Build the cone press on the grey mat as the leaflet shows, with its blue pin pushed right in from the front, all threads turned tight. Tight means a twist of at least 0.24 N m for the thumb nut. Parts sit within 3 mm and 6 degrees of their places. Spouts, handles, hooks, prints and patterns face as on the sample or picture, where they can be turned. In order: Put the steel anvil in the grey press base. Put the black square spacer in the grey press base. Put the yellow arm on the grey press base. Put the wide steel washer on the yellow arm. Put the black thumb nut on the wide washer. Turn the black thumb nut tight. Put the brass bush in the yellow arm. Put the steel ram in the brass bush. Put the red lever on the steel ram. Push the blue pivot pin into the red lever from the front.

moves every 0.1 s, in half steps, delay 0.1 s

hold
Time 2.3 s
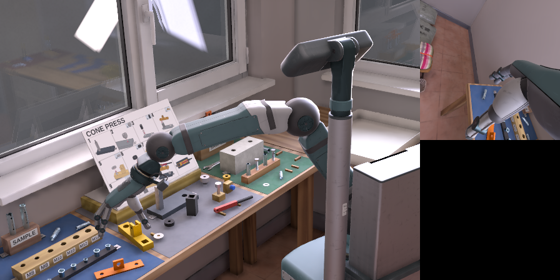C523 R436702581500600500401500484096t515488623i524605624m506606625e551640604

hold
Ri501500500
Ri502500500m501500500
Rm502500500
Rm502500500
hold
Ri501500500
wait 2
R500498500
R500494500e500494500
R500486500e500486500
R502480501e500478500
R502474501e500472500
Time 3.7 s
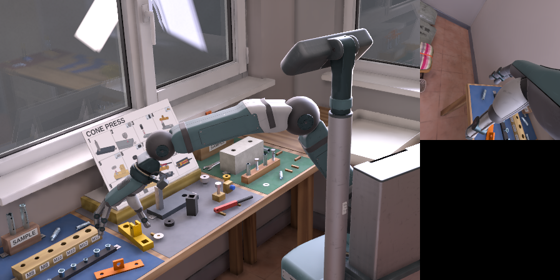C523 R436700581500600500401500484096t515488623i524605624m506606625e551638604

R500468500e500466500
R500462500e500462500
R500456500e500460500
R500450500e500458500
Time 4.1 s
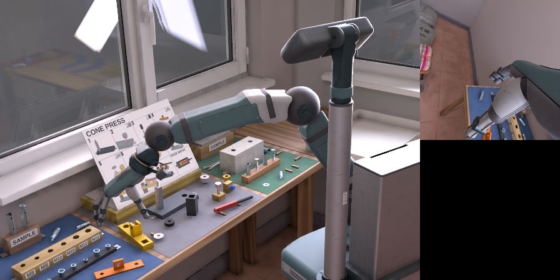C523 R436692581500600500401500484096t515488623i524605624m506606625e551630604

R500448500e500458500
R500452500e500458500
R500458500e500458500
R500458500e500458500
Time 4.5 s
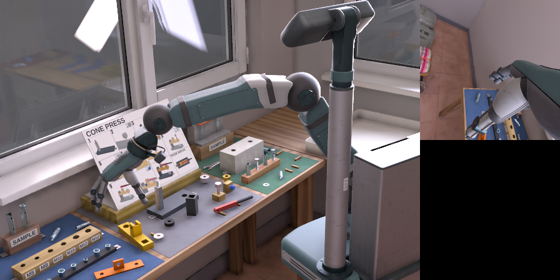C523 R436681581500600500401500484096t515488623i524605624m506606625e551620604

R502458501e500458500
R502458501e500458500
R500460500e500458500
R500460500e500458500
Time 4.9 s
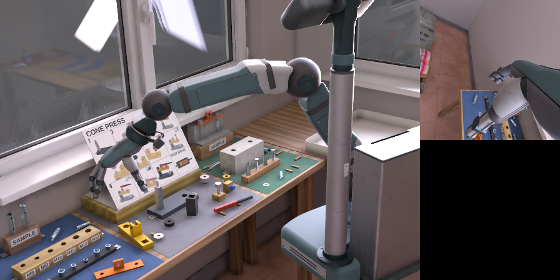C523 R436673581500600500401500484096t515488623i524605624m506606625e551614604

R500458500e500458500
R500458500e500458500
R500456500e500458500
R500458500e500458500
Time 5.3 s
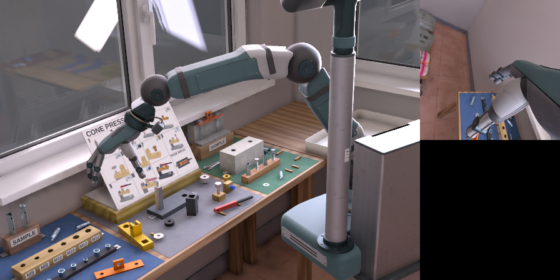C523 R436663581500600500401500484096t515488623i524605624m506606625e551602604

R502456501e500458500
R502458501e500458500
R500460500e500458500
R500458500e500458500
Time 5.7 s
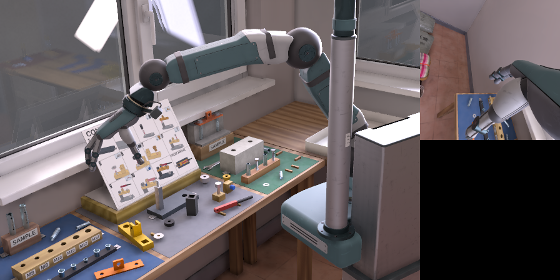C523 R436655581500600500401500484096t515488623i524605624m506606625e551595604

R500458500e500458500
R500458500e500458500
R500458500e500458500
R500458500e500458500
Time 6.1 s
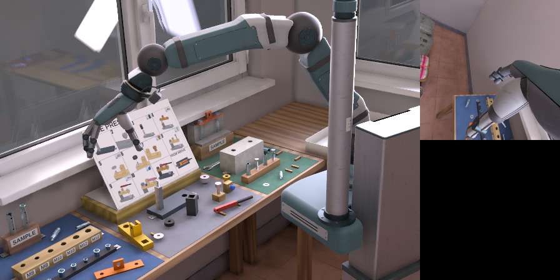C523 R436646581500600500401500484096t515488623i524605624m506606625e551586604

R502456501e500458500
R502458501e500458500
R500458500e500458500
R500458500e500458500
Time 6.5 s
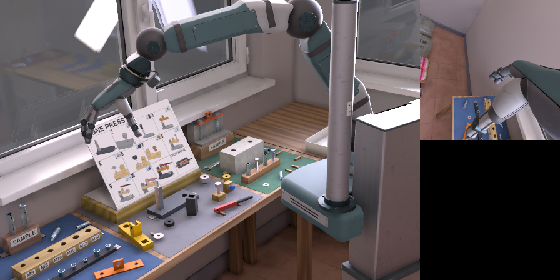C523 R436635581500600500401500484096t515488623i524605624m506606625e551574604

R500460500e500458500
R500458500e500458500
R500458500e500458500
R502460501e500458500
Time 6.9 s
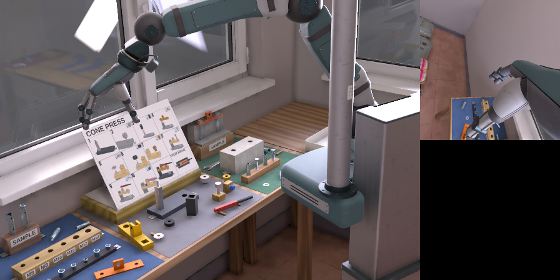C523 R436627581500600500401500484096t515488623i524605624m506606625e551567604

R502458501e500458500
R500456500e500458500
R500456500e500458500
R500458500e500458500
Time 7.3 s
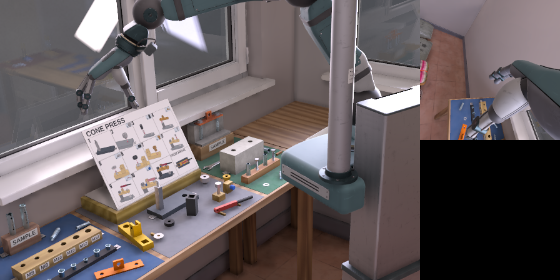C523 R436617581500600500401500484096t515488623i524605624m506606625e551556604

R500458500e500458500
R502458501e500458500
R502462501e500458500
R500466500e500460500
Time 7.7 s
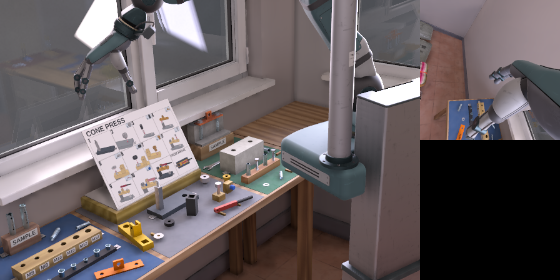C523 R436609581500600500401500484096t515488623i524605624m506606625e551549604

R500472500e498462499
R500480500e500474500
R500486500e500486500
Re500494500
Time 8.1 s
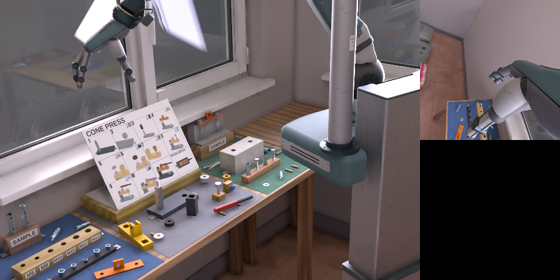C523 R436603581500600500401500484096t515488623i524605624m506606625e551541604

hold
hold
R502498501
B505500500
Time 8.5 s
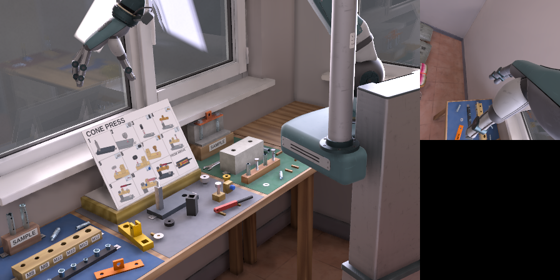C523 R436602581500600500401500484096t515488623i524605624m506606625e551540604

B518500500
B534500500
B546500500
B549500500
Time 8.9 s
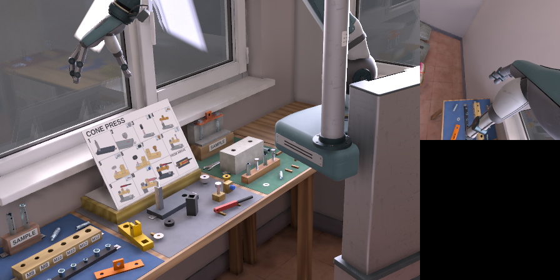C523 R431602589500600500401500484096t515488623i524605624m506606625e547540610

B545500500
B534500500
B518500500
B505500502
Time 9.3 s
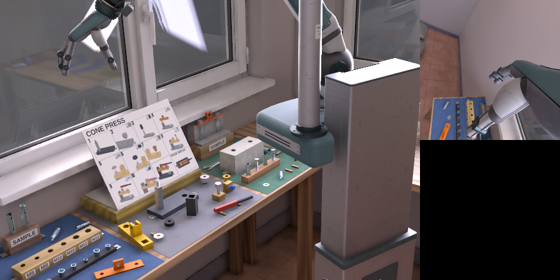C523 R421602605500600500401500484096t515488623i524605624m506606625e537540628

B500500507
B502500515
B505500522
R497500505 B508500529
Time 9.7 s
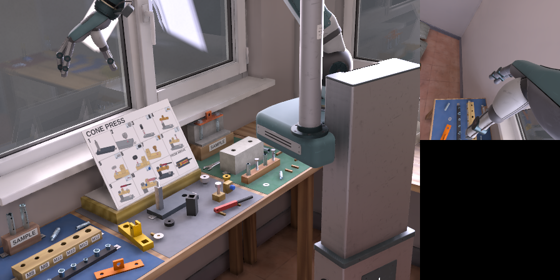C523 R422602600500600500402500481096t515488623i524605624m506606625e536540627

B510500535
B511500542
R501500498 B512501547
B514501553
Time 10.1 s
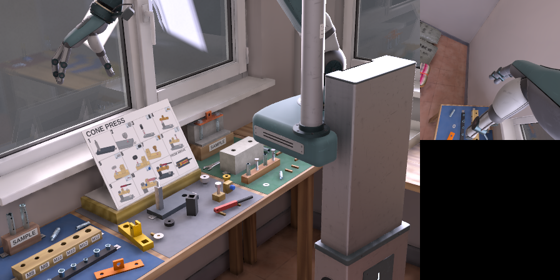C523 R423602583500600500405500468096t515488623i524605624m506606625e533540625

R500500500 B515501557
B516501562
B517501567
R501500498 B519501571
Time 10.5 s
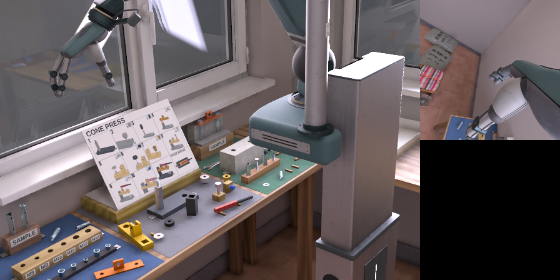C523 R429602560500600500413500451096t515488623i524605624m506606625e529540621

B520501575
R500500500 B520502578
B520502581
B521502581
